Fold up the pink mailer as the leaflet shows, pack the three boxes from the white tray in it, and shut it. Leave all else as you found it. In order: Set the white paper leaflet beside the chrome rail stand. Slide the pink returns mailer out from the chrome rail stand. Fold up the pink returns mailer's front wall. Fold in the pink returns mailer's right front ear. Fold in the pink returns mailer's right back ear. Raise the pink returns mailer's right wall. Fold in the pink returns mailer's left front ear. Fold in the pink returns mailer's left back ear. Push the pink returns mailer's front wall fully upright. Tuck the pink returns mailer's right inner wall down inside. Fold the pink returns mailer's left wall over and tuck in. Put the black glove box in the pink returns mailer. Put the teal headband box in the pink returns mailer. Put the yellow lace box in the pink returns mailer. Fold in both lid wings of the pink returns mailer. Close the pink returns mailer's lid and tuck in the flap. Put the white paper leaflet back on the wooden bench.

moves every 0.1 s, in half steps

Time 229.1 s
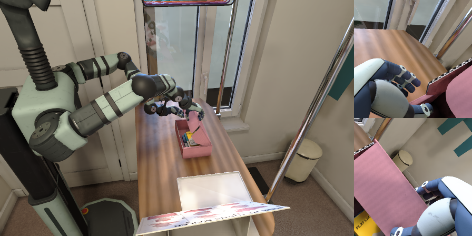C537 R523657461501600509595496532048t512510604i517572605m503569605r489566603e472578392 L508672487589541480490473404030t513482605i518439606m504439605r490438602e429602508

Ri501500500 L453472546t500507500i500493500m500493500r500494500
L456468559
Rt500501500m500499500r500500499 L462466557501504502500t500501500i500500499m499500500r500499500
R496502498500500497500i499500500m500499500r500499500 L472466538509516513500t500502500i500498500m500499500r500498500
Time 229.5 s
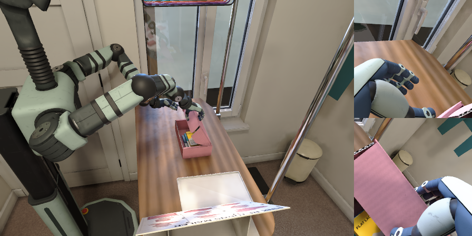C537 R523657461501600509595496532048t512510604i518572605m503569605r489566603e472578392 L500667496589541479490473404043t513488605i518433606m504433605r490433602e418593517

R493504498502502493500t500499500i499500500m500501500r500501500 L477468517515528527500t500505500i500495500m500496500r500495500
R490508498502502493500i499501500 L483470504519534531500t500508500i500492500m500492500r500492500
R489512499502500493500t500499500i500501500m500501500r500501500 L485472505520536533500
R486514499502500493500 L489474502520536533500e474462501
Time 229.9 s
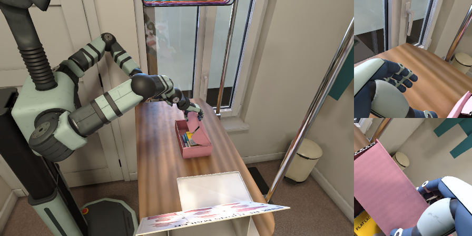C537 R522658461506599510595491531052t512508604i517573605m503571605r489568602e472578392 L495661500571562467472481406055t513494605i518427605m503427605r490426602e410581520

R484516500502502493500 L489476502520534533500
R484516500501502492500 L490480501520534533500
R484516500501500492500t501501500 L493482501520536533500
R486516499502500493500 L491486502517536532500
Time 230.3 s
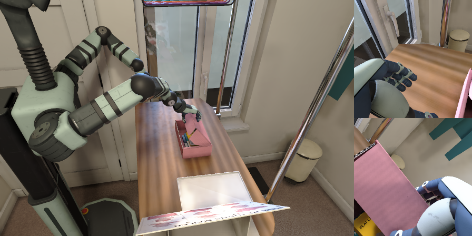C537 R519660461512599510594485530054t511506604i517574605m503572605r489569602e471578394 L492657501544581462452485413057t513496605i518426605m503426605r490425602e407573518

R486518499500500494500t502503500 L489490502519536528500
R489516499502500493500 L487494503519542516500
R489516499502500493500 L485498505518550503500
R487516500501500492500t502505500 L485500507517554498500
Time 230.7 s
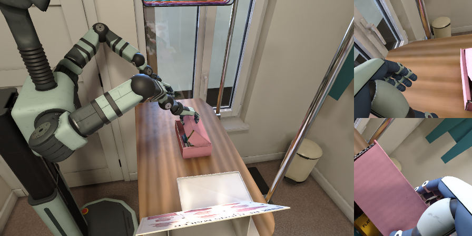C537 R517663461518598512593480530055t511505604i517574605m503572605r489569602e471579395 L489656502521591464429489430057t513496605i518426605m503426605r490425602e404570517

R487518500501500492500m501498500 L485500507516554497500
R489518499501500492500t502506500 L485500507517554496500
R490516498502500493500r501498501 L485502507517554496500
R490518498503500492500t502507500 L485504507516554497500
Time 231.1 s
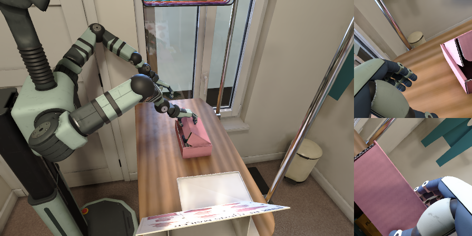C537 R516665461524596512592473529054t512506604i517574605m504572605r489569602e470581397 L485657504509595469407497463057t513496605i518426605m503426605r490425602e399571521

R490516498502500493500 L485506507516548497500
R493512498r500498500 L490504504509530498500
R497508500500500500500t501507500i500499500
Rt500507501
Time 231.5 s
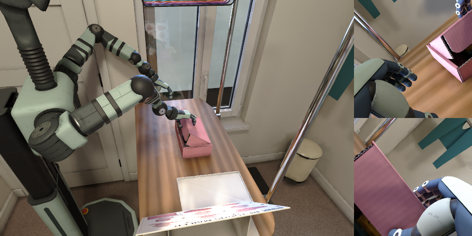C537 R515667461528595512591469529054t513507604i517574605m504572605r489569603e470582399 L483658506504596474401500486057t513496605i518426605m503426605r490425602e397572522

Rm500497501
Ri500499501
Rt500507500
Rt501504500i501497500m500498500r500498499 L502500499
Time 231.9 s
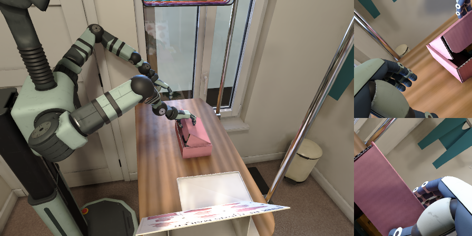C537 R515667461529595513591469529052t512508605i517574606m504572606r489568603e470582399 L483658506504596474401500485057t513496605i518426605m503426605r490425602e397572522

Rt501507499i500495499m500498499 L503502497
hold
Ri500497500r500499500
hold
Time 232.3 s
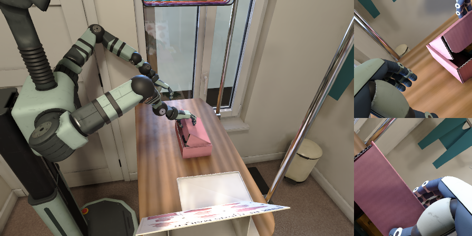C537 R515667461528595513591469529051t513509604i517573605m504571605r489568602e470582399 L483658506504596474401500485057t513496605i518426605m503426605r490425602e398572522

Rt500506500
R496508498502498499500t500503500i500498500m500499500
R493516498502498493500t500499500i500499500
R490522498501498489500m501500500r500499500
R489526496502498487500t500501500m501500500r500500499
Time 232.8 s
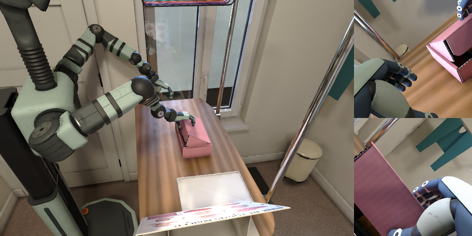C537 R514669461532594514589465529053t513507605i517573605m504571605r489568602e469584400 L483658506504596474401500485057t513496605i518426605m503426605r490425602e398572522

R486530496502498487500t500510499i500496500m500499500r500499500
R483532496503498485500
R485528495501500486500m499497500r500500501
R490516498t500507500r500499500
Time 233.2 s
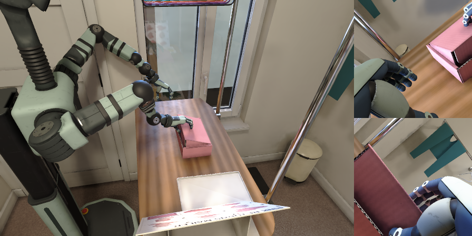C537 R512674460543589516584454529051t513509604i517573605m504573605r489568602e468590404 L483658506504596474401500485057t513496605i518426605m503426605r490425602e398572522

Rt499506500i501495500m500496500
hold
R497502497
R495500497501498504500t500503500i500497500m500498500
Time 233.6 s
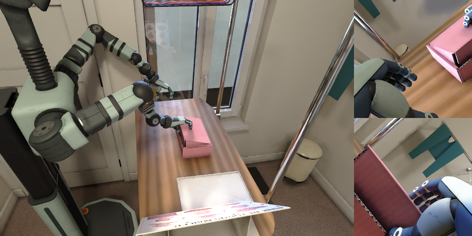C537 R512675460544588515584453529051t513509604i518573605m504573605r489568602e468591405 L483658506504596474401500485057t513496605i518426605m503426605r490425602e398572522

R489496496499498514500t500501500i499500500m499500500r500499500
R485494497497500521500t500499500i499501500r500501500
R483494496497500521500m500501500
R486500496497500521500t500499500i500501500r500501500
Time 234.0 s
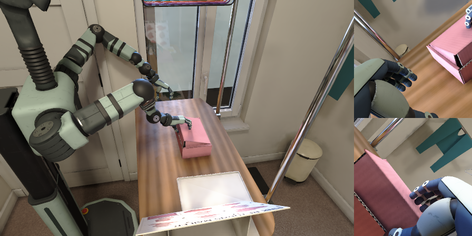C537 R509674460533593514588464530054t513508604i517575605m503575605r489569602e469587402 L483658506504596474401500485057t513496605i518426605m503426605r490425602e398572522

R490510495497500521500m501501500r500501500
R493518495499500517500t500495500i500504500m500503500r500504500
R495518497499500511500t500492500i501506500m500506500r500510500
R495516497498500507500m500506500r501510500
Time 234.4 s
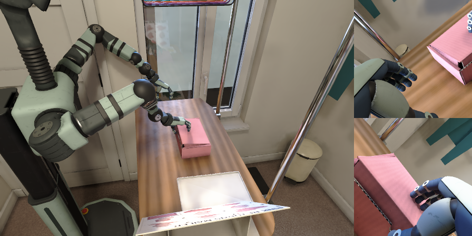C537 R507677459522597513592475531062t513504604i517579605m503578605r489574602e471587400 L483658506504596474401500485057t513496605i518426605m503426605r490425602e398572522

R497512497500500506500i501502500r501506500
R500510497i500499500m501503501
R500506497500500503500m501501501r500499500
Rm501500501
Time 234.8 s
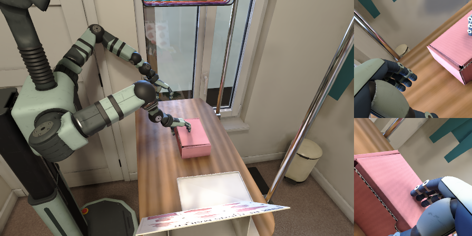C537 R507678459520597512592477531070t513500604i518581605m503583605r490580602e471588400 L483658506504596474401500485057t513496605i518426605m503426605r490425602e398572522

Ri500499500
Rm501498501
R500502497
R500508497m500497501
R500512497
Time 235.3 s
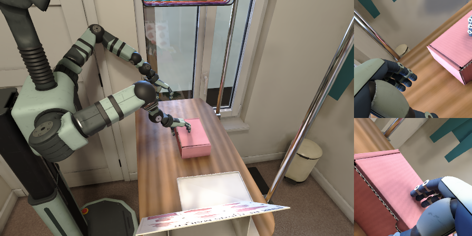C537 R507679459520597512592478531069t513500604i517580605m504583605r490579602e471588400 L483658506504596474401500485057t513496605i518426605m503426605r490425602e398572522

R500512497m500497500
R500512497m500496500
R500514497
R497514497
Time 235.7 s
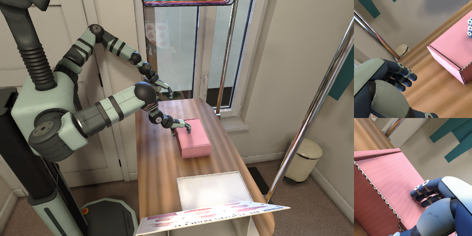C537 R507681460521597512592477531069t513500604i517580605m504583604r490579602e471589400 L483658506504596474401500485057t513496605i518426605m503426605r490425602e398572522

Rm500496501
R500498497500500503500m500495501
Rm500494501
Rm500494501
